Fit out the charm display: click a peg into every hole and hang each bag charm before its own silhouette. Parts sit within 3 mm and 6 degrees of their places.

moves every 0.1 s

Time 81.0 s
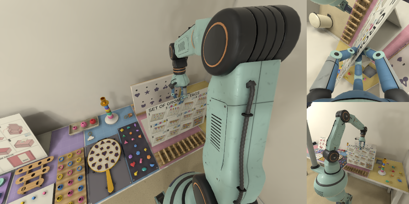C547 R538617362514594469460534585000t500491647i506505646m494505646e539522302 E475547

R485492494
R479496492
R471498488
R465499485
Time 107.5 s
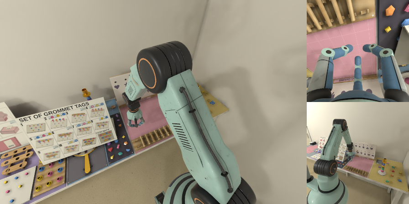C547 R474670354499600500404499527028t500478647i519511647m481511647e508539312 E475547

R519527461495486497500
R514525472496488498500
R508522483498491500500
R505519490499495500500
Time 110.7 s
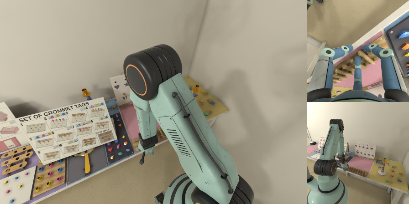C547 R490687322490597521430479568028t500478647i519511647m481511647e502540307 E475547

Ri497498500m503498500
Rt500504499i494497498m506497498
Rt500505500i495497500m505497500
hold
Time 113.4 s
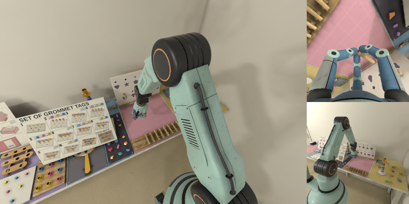C547 R477662373484598515434479572008t500491643i513504645m487504645e516536314 E475547

R486488561502502497500
R485489558503502497500
R485492551503502498500
R488495537503501498500
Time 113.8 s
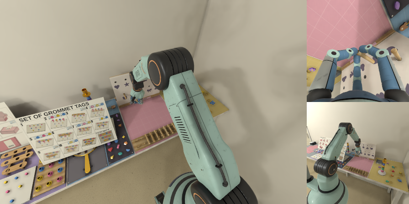C547 R471657398489598517435480574008t500491643i513504645m487504645e513548323 E475547

R491498522502501499500
R495499510
hold
R500500500
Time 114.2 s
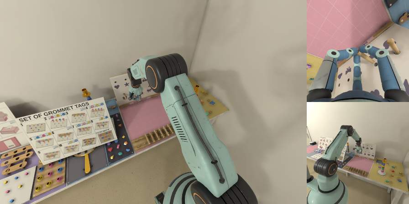C547 R469657404490598518436480574008t500491643i513504645m487504645e511553326 E475547

hold
hold
hold
R499500503502499501500
R498499506
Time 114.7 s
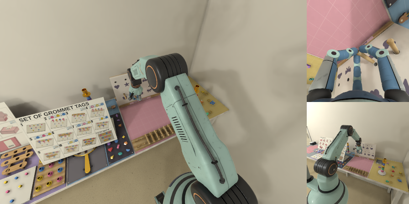C547 R469657404489597520435478573008t500491643i513504645m487504645e511552326 E475547

R497499507502499501500
R497499508
R497499507
R498500506i488500495
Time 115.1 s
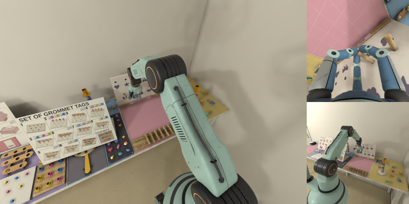C547 R468656408488597521435477572008t500491643i513504645m487504645e511554327 E475547

hold
hold
hold
R498500503t500505498i484497492m516495492
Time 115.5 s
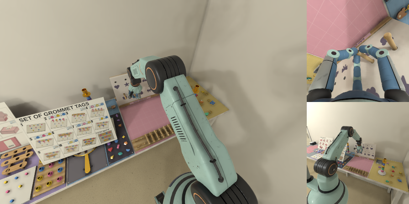C547 R467656409488597521435476572008t500491643i513504645m487504645e511555328 E475547

R496500507t500507496i481495490m518493489
R495500510
R495499511
R495498511t500508496i481497490m518495490
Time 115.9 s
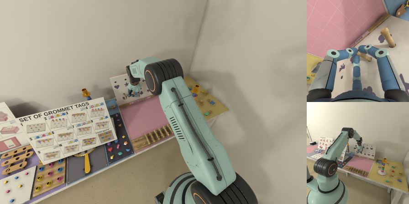C547 R465656412489597521435477572007t500490644i513502645m488502644e510558330 E475547

R496499510
R496499509i481499491m517497492
Ri483496490m516497491
hold
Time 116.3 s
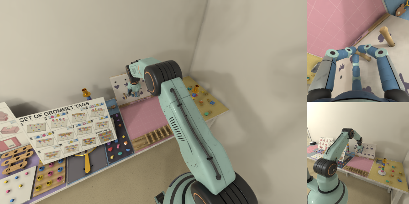C547 R465656413489597520435477572009t500487645i512501644m488500644e509560331 E475547

hold
R499500502
R500500498t500511495i488497494m511497494
R501499497t500503498i496499498m504499498
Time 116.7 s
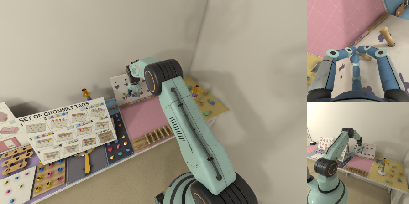C547 R465656412488597521435477572008t500487645i511502644m488501644e510559329 E475547

R502498496t500497501i501499500m500499500
Rt500495501i503500500m498500500
hold
Rm498501500
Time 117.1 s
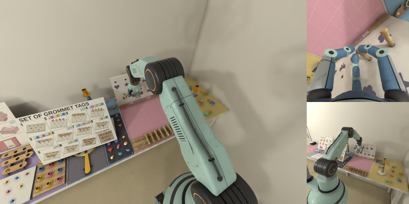C547 R466655411488597521435476572014t500483646i514502644m487500644e510557329 E475547

Ri502503501m497504501
Rt500499500i502505502m497506502
R500498499t500495500i505508502m494509502
R501493498m495507502
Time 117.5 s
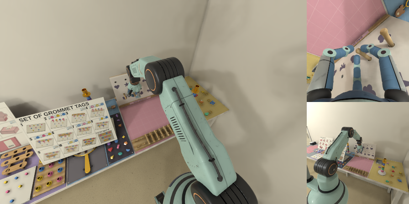C547 R466655411488597521435476572022t500480646i517508646m483508646e510557328 E475547

R503487495500499500500m497505501
R504487492500497499500
R505491488500494498500i501501500
R508501476499489497500
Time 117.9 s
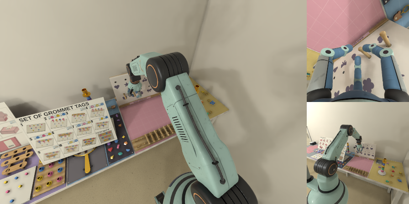C547 R468650406489597521429477567028t500477646i519510646m481511646e512551325 E475547

R512509463497486496500
R515516452495485495500
R517521446493484494500
R518523444493484494500
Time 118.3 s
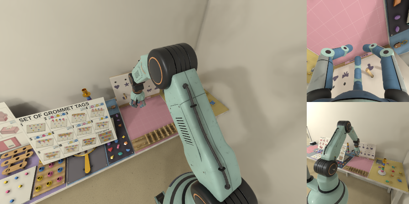C547 R475658384492599511414488550028t500477646i520511646m481511646e514543319 E475547

R518524443493485494500
R518525444493485495500
R517526445492484496500
R517528446493484496500
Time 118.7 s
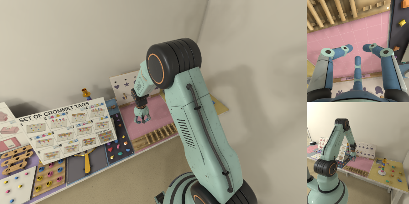C547 R483670359498600501404498529029t500477646i520511646m481511646e513539315 E475547

R516529450494484496500
R512528462495485497500
R508526475497488499500
R506523485498493500500
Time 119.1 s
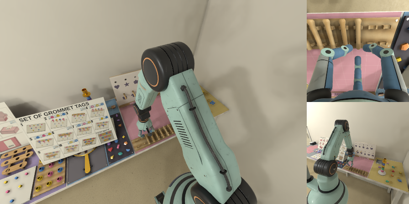C547 R488682344502600495400502509029t500477646i520511646m481511646e510541315 E475547

R504518492
R504511492
R504503490
R502493492501503501500
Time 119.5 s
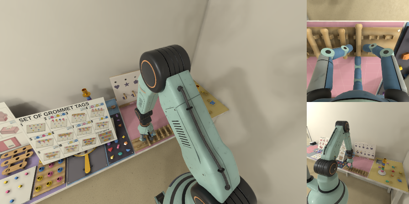C547 R490685341502600495400502509029t500477646i520511646m481511646e509543316 E475547

R500487494502506502500
R499488492503511503500
R500493488504516504500
R503497484505521506500
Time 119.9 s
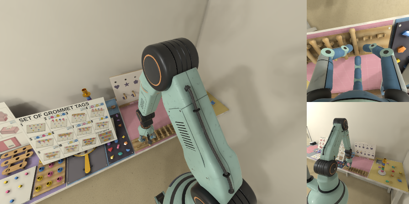C547 R490681337496600501404496528029t500477646i520511646m481511646e511538312 E475547

R505500482507524507500
R509499483508525506500
R512498484507525506500
R513499486506522505500
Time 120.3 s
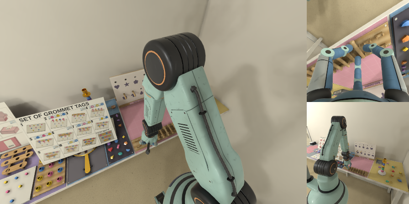C547 R494681330489598515422482560029t500477646i520511646m481511646e512534308 E475547

R512501489505516503500
R510506491504509501500
R506511492502504499500
R502508496500501499500
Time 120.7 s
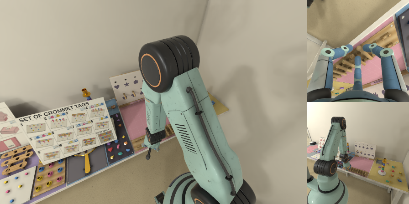C547 R498684326490597521430479568029t500477646i520511646m481511646e510536308 E475547

R501503499
hold
hold
R499504499
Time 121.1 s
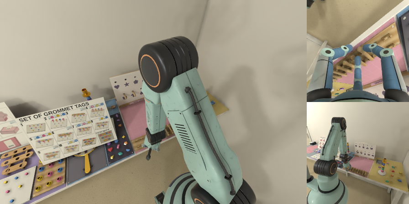C547 R498684326490597520430479568029t500477646i520511646m481511646e510536309 E475547

R499509499500499500500
R500509500
R500506501
R500503500
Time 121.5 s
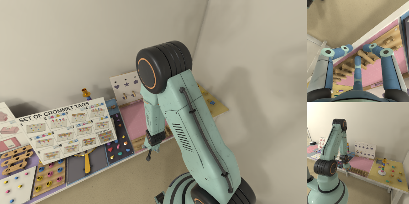C547 R498687326490597520430479568029t500477646i520511646m481511646e508539311 E475547

hold
hold
Rt500505500i495498500m504497500
Rt500504500i498500500m501499500
Rt500504499i494497498m505497498
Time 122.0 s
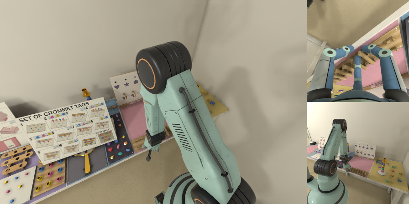C547 R498687326490597520429479568023t500481646i517510646m483509646e508540312 E475547

Rt500504500i496498500m504498500
hold
Rt500503501i498499501
Rt500504500i501501500m499501500
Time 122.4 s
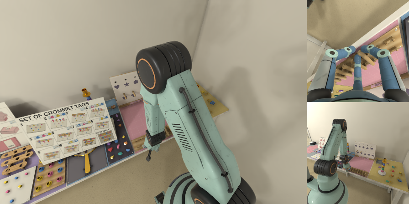C547 R498687326490597520429479568016t500485647i515508647m486508647e508540312 E475547

Rt500501499i498499499m502499499
Rt500503498i494497497m506497497
Rt500505497i490494495m510494495
Rt500506497i489494495m511494495
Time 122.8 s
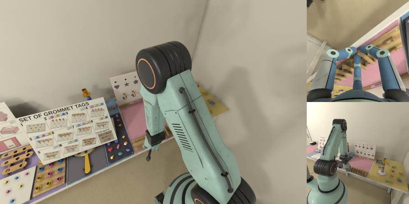C547 R498687326490597520429479568010t500489644i513505645m487505645e508540312 E475547

hold
hold
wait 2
Rm510498495
hold
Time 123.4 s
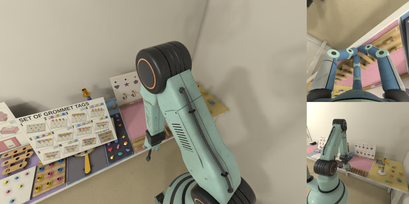C547 R498687326490597520429479568008t500491643i513504645m487504645e508539312 E475547

hold
R500494500i490498495
R500486502
R498479506500500501500
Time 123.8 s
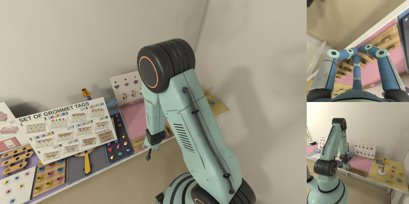C547 R498684326490597520429479568008t500491643i513504645m487504645e509537309 E475547

R495476512499500502500
R494476520498500502500
R494478528497501501500
R494481540497502500500
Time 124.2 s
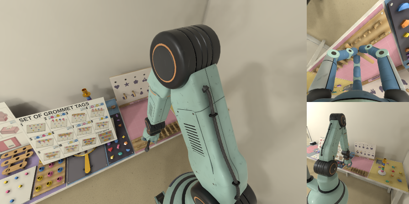C547 R495674334488598518430479569008t500491643i513504645m487504645e517529305 E475547

R493482552498502501500t500501500
R495484557499502500500
R496486558499502500500
R496487559499502499500
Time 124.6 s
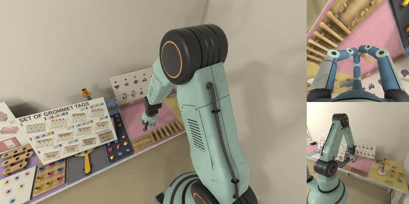C547 R493667358488598515433481571008t500491644i513504645m487504645e521531309 E475547

R496488559
R496488559500501499500
R496488559500502499500
R494488559501502499500
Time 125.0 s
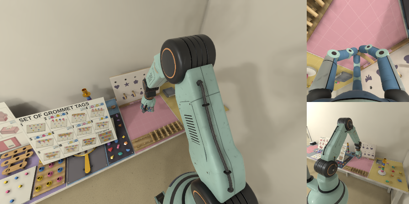C547 R491661384490599514434483573008t500491644i513504645m487504645e521539318 E475547

R492489558502502499500
R491491553
R491494545502501499500
R492497531
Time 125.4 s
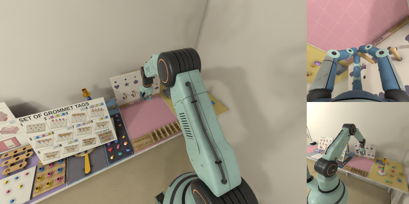C547 R487657406491599515435483574008t500491644i513504645m487504645e520550328 E475547

R493498519
R496499509i490499495
hold
Ri490499496
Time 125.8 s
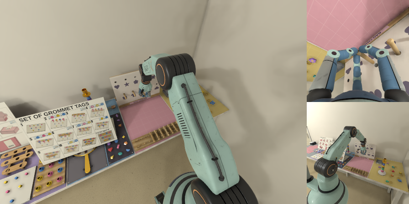C547 R485657412492598516435483574008t500491644i513504645m487504645e519554331 E475547

hold
R500499500
R499498503501499501500
R497498506502498501500t500501499
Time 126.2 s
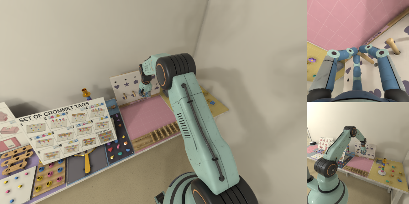C547 R485656412491598516435482573008t500491644i513504645m487504645e519554331 E475547

R497498507
R497499507501499500500
R497500507
R497500506
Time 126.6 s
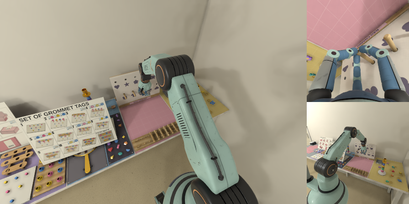C547 R484656415490598518433480572008t500491643i513504645m487504645e518556332 E475547

hold
hold
hold
R498500503t500505498i485496492m515496492
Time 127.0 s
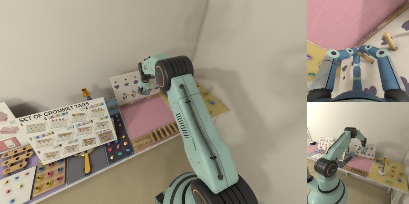C547 R483656416490598518433480572008t500491643i513504645m487504645e518557332 E475547

R497500507t500507496i482495490m518494490
R495500510
R495500511
R495498511m517496491
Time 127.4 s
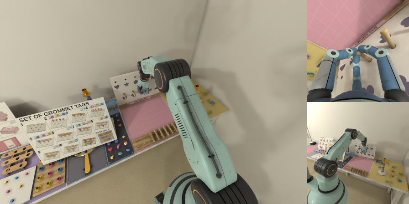C547 R482656419491598517433481572007t500490643i513502644m488502644e517560334 E475547

R495499511t500509496i482498491
R495500509t500509496m517498492
Ri483497491m516497491
R497500506
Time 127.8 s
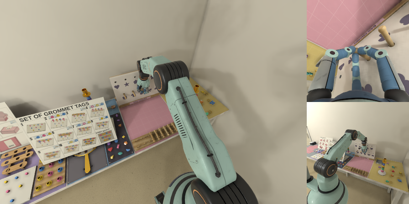C547 R481655421491598517433481572007t500485646i509503643m489499644e516563336 E475547

Rt500514493i489495494
hold
R499500501
R501500498t500511494i492496495m511498494
R501498496t500503498i497498498m504499498
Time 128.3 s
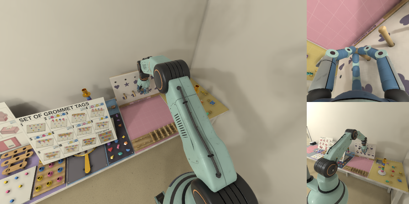C547 R481655420490598518434480572007t500486646i508504643m489500644e517561334 E475547

R502497495t500498501i501499500m499499500
R502497496t500494501i503500500m498500500
Rt500494501
Ri503501500m497503500
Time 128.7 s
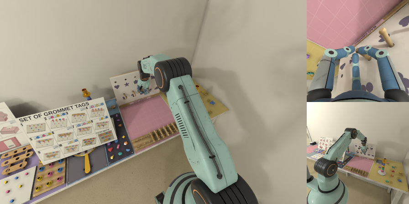C547 R482654419490598518433480572012t500482646i510504643m487500644e518559333 E475547

Rt500499500i504503502m497506501
Rt500499501i505504503m497507502
R500499500t500496501i508506503m495508502
R501494498m495506502
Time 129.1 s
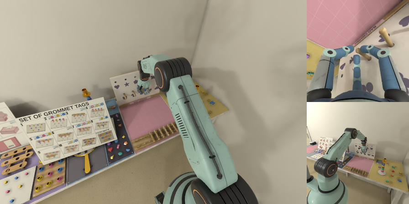C547 R482654419490598518433480572020t500480647i515508646m484507646e518559333 E475547

R502489497i504503501m497504501
R503488495500498500500
R503491492501496499500
R503498483501493498500m500501500
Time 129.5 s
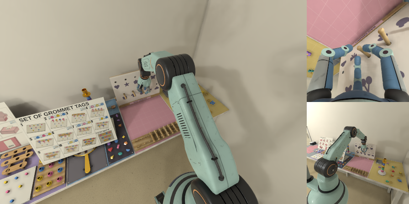C547 R483649416490598519431480570028t500477647i519511647m481510647e519554330 E475547

R505507471500489497500
R507514460498487497500
R509518450496486496500
R510520446495486495500
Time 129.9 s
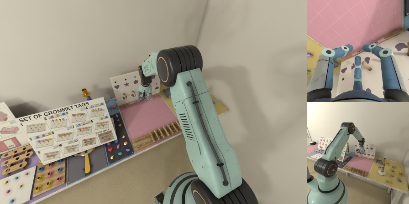C547 R486655400492599515419485556028t500477647i519511647m481511647e519545324 E475547

R510521446495486495500
R510522445494486496500
R510522445493486496500
R510522446493486496500
